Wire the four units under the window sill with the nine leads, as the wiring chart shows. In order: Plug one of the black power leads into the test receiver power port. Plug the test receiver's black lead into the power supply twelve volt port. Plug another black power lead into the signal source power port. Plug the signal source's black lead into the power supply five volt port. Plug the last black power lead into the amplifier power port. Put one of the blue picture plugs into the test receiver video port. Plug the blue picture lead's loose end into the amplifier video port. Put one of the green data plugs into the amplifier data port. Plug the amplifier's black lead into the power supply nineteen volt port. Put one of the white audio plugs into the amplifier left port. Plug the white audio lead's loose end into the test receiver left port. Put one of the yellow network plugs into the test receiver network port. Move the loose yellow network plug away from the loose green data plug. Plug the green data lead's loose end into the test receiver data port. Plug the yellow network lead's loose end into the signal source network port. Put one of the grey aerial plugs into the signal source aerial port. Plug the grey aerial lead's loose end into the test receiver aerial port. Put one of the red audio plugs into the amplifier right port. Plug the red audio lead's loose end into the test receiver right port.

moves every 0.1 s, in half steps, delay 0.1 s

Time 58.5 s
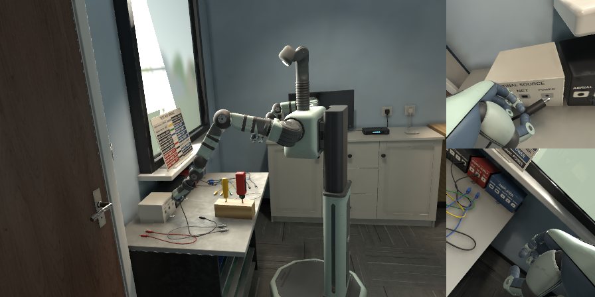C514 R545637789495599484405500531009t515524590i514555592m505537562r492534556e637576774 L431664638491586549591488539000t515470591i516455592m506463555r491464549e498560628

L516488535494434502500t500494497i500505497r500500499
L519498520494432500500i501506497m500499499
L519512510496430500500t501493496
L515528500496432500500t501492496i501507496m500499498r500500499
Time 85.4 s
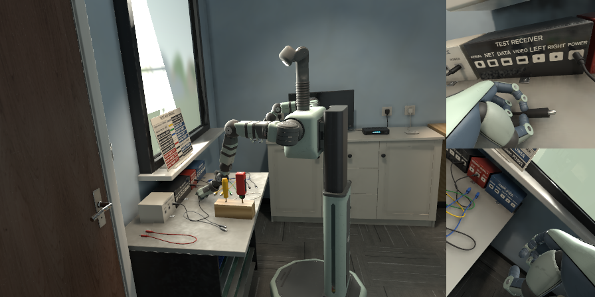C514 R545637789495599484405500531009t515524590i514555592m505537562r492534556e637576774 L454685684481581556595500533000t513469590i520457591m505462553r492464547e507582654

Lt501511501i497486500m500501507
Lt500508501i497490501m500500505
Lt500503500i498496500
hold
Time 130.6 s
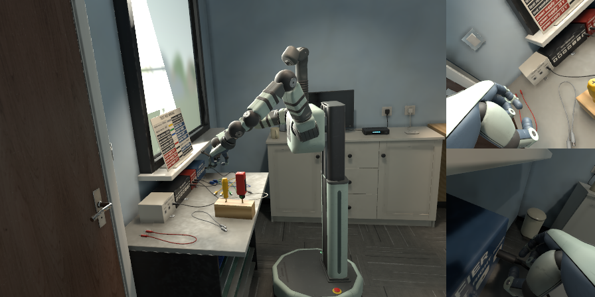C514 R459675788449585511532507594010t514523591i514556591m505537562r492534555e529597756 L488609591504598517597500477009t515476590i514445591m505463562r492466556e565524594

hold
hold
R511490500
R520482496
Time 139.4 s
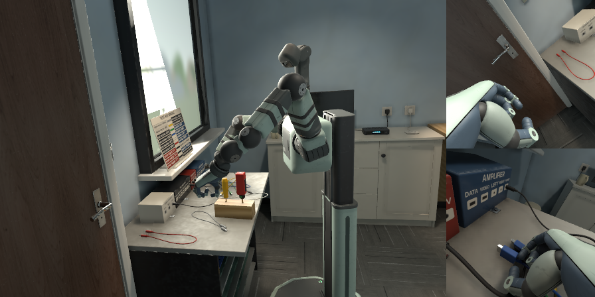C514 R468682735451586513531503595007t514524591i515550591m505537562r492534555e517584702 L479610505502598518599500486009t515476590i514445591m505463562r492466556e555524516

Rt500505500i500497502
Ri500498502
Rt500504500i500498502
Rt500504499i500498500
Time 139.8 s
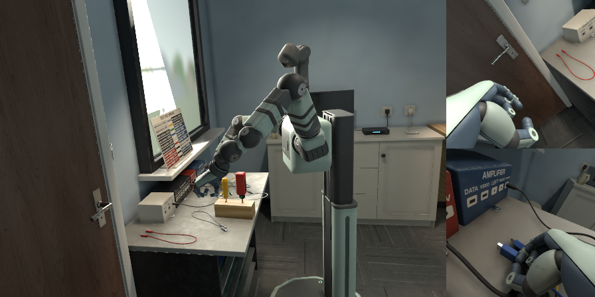C514 R468683735451586512531504595000t514530591i517541590m505537562r492534555e517585702 L479609505502598518599500486009t515476590i514445591m505463562r492466556e555524516

Rt500505499i500498500
Rt500506499
hold
Rt500506499
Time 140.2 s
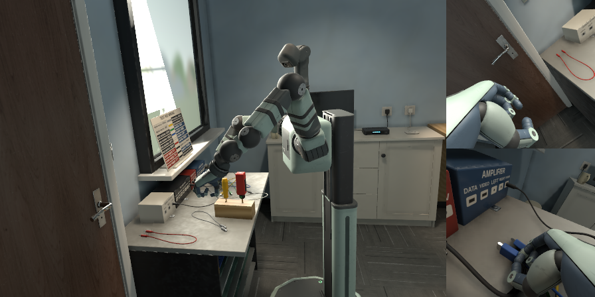C514 R469683735451586512531504595000t514531592i516540591m505537562r492534555e517585702 L479609505502598518599500486009t515476590i514445591m505463562r492466556e555524516

Rt500507498
hold
Rt501507498
Rt501508498
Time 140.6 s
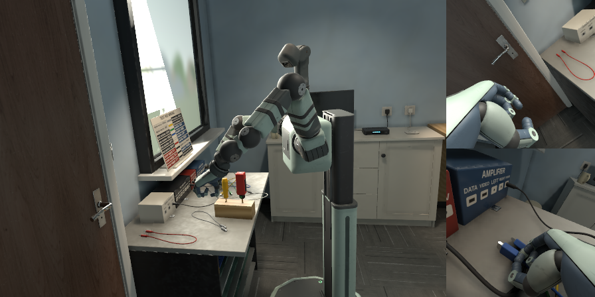C514 R469683735451586512531505595000t514533592i516541592m505537562r492534555e517585702 L479609505502598518599500486009t515476590i514445591m505463562r492466556e555524516

hold
Rt501504497i500498499
Rt501506496i501495497m500500499r500500499
Rt502509494i502493495m500500497r500500497
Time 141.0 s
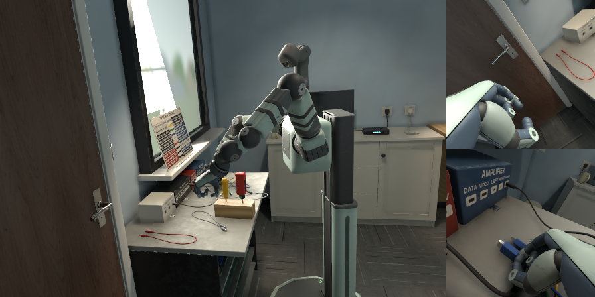C514 R469683735451586512531505595000t514534593i516542592m505537562r492534555e517585702 L479609505502598518599500486009t515476590i514445591m505463562r492466556e555524516

hold
Rm500500497
Rm500500497r500500498
Rr500500498
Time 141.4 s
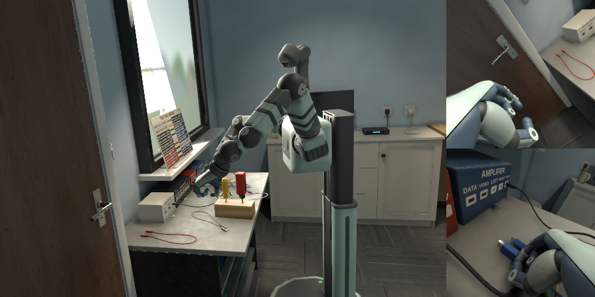C514 R469683735451586512531505595000t514534592i516541592m505537559r492534553e517585702 L479609505502598518599500486009t515476590i514445591m505463562r492466556e555524516

Rm500500497r500500498
Rr500500498
Rm500500498r500500498
Rm500500498r500500498
Rm500500498r500501498
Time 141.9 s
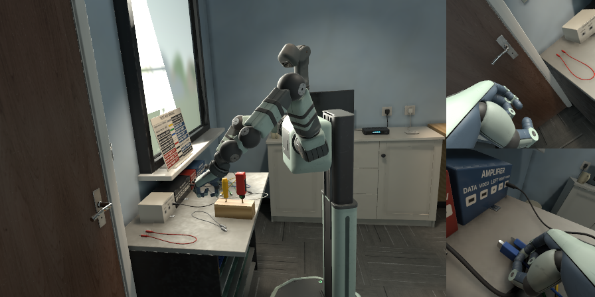C514 R469683735451586512531505595000t514534592i516541592m505537555r492534549e517585702 L479609505502598518599500486009t515476590i514445591m505463562r492466556e555524516

Rm500500498
Rm500501498
Rr500501499
hold
Rr500501499
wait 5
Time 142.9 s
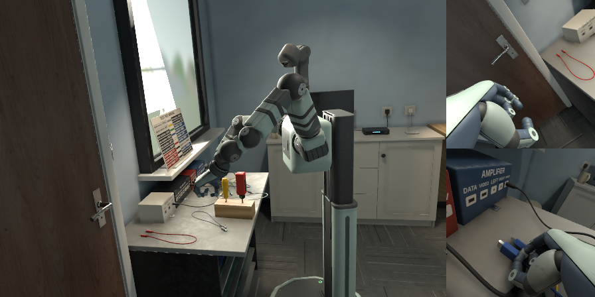C514 R469683735451586512531505595000t514534592i516541592m505538552r492536547e517585702 L479609505502598518599500486009t515476590i514445591m505463562r492466556e555524516

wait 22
R503504507
R504504511
R506504515
R504504516
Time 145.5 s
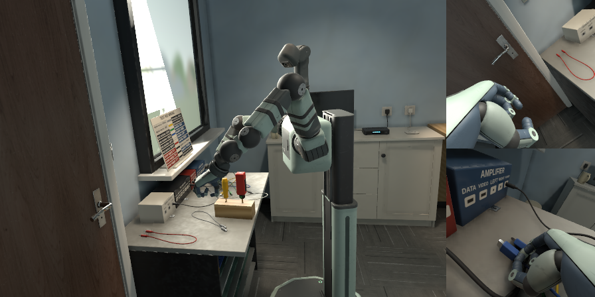C514 R469683736451586512531505595000t514534592i516541592m505538552r492536547e517585703 L479609505502598518599500486009t515476590i514445591m505463562r492466556e555524516

R504502516
R506502515
R504502509
hold
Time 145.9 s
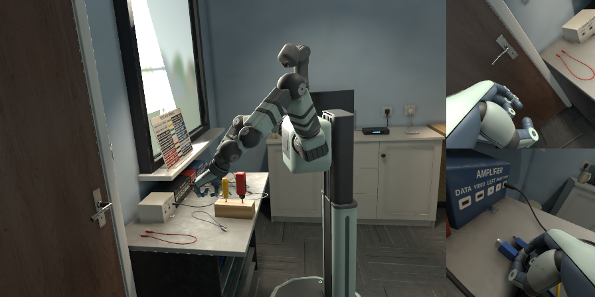C514 R469684739451586512531505595000t514534592i516541592m505538552r492536547e518585704 L479609505502598518599500486009t515476590i514445591m505463562r492466556e555524516

hold
hold
hold
hold
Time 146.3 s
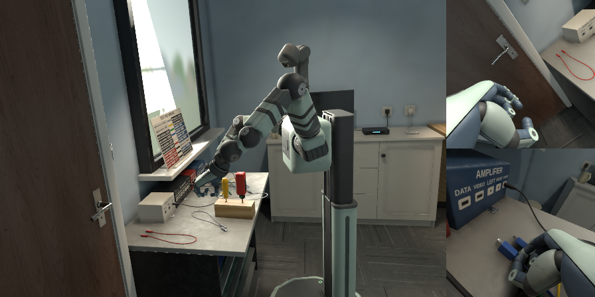C514 R469684739451586512531505595000t514534592i516541592m505538552r492536547e518585704 L479609505502598518599500486009t515476590i514445591m505463562r492466556e555524516

R503492503
R504482500
R511478496502498499500t501504497i501498497m500499502r500499502
R522478489504498499500t500496499i499507499m500497505r500499504
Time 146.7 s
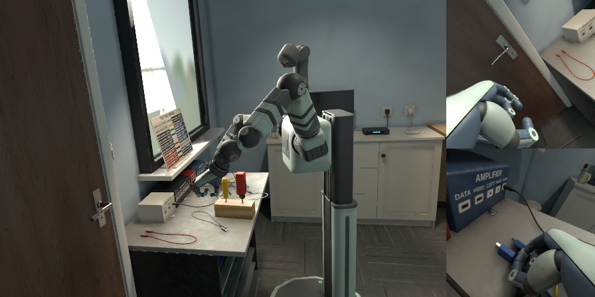C514 R470681739451587512531504595000t514534591i516542592m505538553r492536547e519582705 L479609506503598518599500486009t515476590i514445591m505463562r492466556e555524516

R526480485506500498500t500491500i498512500m500499506r500499506
R524484484506500500500t500490501i498512501m500499507r500500506
R513492490t501493500m500500504r500499505
R506496498502500499500m500500504
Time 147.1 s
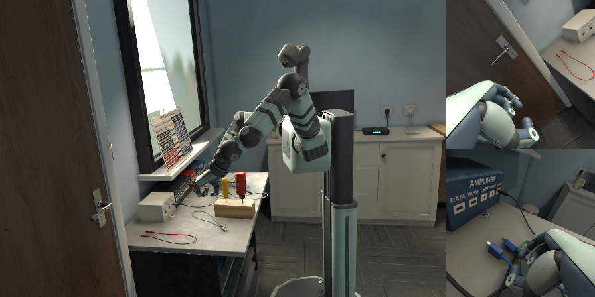C514 R474678736452586514530501595006t514526591i515553592m505536560r492535553e520579706 L479609505502598518599500486009t515476590i514445591m505463562r492466556e555524516

Rt500499499
hold
R498500501t500498500i500501500
R486502508504506494500t500497500i500503500
